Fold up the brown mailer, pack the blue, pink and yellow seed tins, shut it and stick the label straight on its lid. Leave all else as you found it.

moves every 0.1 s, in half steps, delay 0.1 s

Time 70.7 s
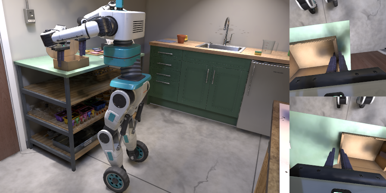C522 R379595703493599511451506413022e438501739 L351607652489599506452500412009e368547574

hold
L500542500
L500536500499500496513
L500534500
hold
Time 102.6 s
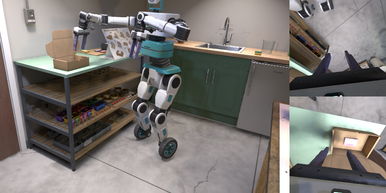C522 R376581697475596511452498412078e414526761 L486579624479597488552500415060e559530589

R528482632507500502500
R508486635510500503492
R489492637511500501500
R475498635513500500497
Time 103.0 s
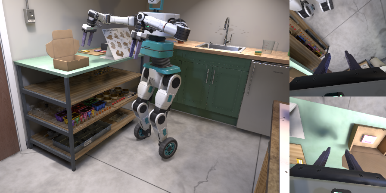C522 R382577725471595514453499412062e419526787 L486579624479597488552500415060e559530589

R465504632513500500500
R462508632513500500500
R464512631510500500500
R464514628507498500500
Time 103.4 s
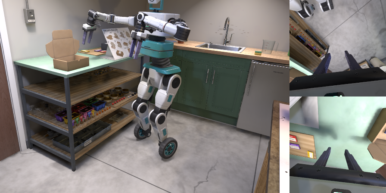C522 R375578754470593522453506412059e428526805 L486579624479597488552500415060e559530589

R464516628504500499500
R466516630503502500500
R467512628500506503500
R467510628496508505500
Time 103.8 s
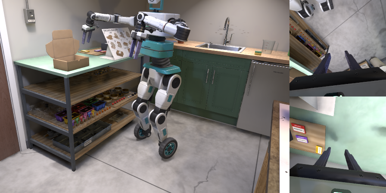C522 R367581782471592525453509412059e439526818 L486579624479597488552500415060e559530589

R464508628496510505500
R464506628496512508500
R466504627494514509500e525502519
R466504627494514509500e514504512
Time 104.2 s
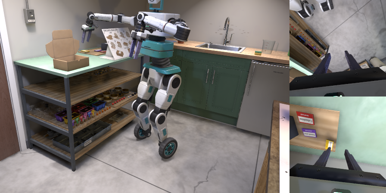C522 R359583810469592524447505415059e448525825 L486579624479597488552500415060e559530589

R475530589496510505500e508502507
R490568536e500500500
R497562502501502502500e497502500
R499528496
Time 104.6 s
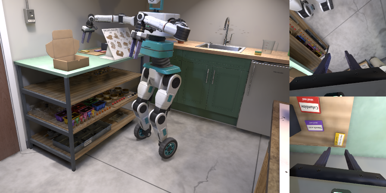C522 R354590829468592524441500419059e450525827 L486578624479597488552500415060e559530589

R500504497
hold
R499502498
R499526498
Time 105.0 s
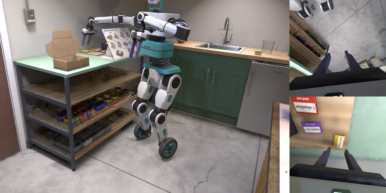C522 R354594828467591524440500420059e450526827 L486579624479597488552500415060e559530589

R500562500
R501570502500502500500
R500554500
R500534500
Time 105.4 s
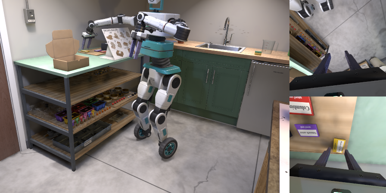C522 R354604828468591525440500420059e448526825 L486578624479597488552500415060e559530589

R500520500500498500460
R500510500500500500460
R500504500500500500460
hold
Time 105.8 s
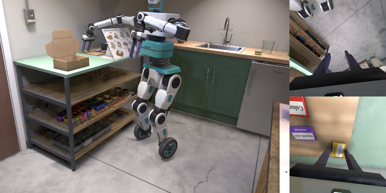C522 R354610828468591525440500420059e447526825 L486578624479597488552500415060e559530589

R501500502500500500460
R500500500500500500490
R500498500500500500490
R500474500500500500490
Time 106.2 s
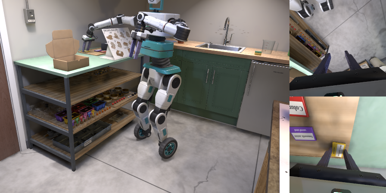C522 R354610828468591525440500420049e447526825 L486579624479597488552500415060e559530589

R500440500
R500404500
R500380500
R501408502
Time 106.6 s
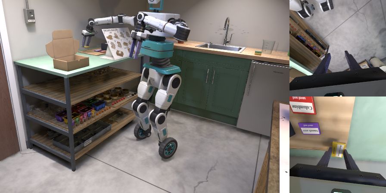C522 R354594828467591524440500420049e449525826 L486579624479597488552500415060e559530589

R500460500
hold
hold
R522496443490498497500e506506505
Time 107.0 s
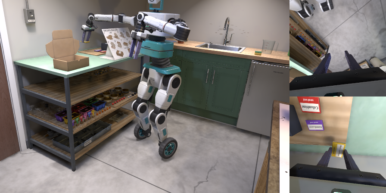C522 R354586828468591525440500420049e450525827 L486579624479597488552500415060e559530589

R545488388481496492500e509506508
R553482366480496490500e505504504
R552482367480496490500e499500498
R549480367482494493500e492500496
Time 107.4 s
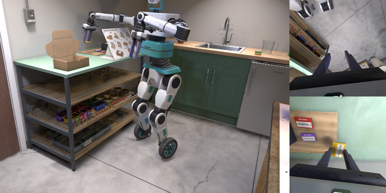C522 R363583806471595513442493419049e451526827 L486578624479597488552500415060e559530589

R546476366485492494500e481502489
R545472368489492496500
R542470367492492496500
R539470367495494496500
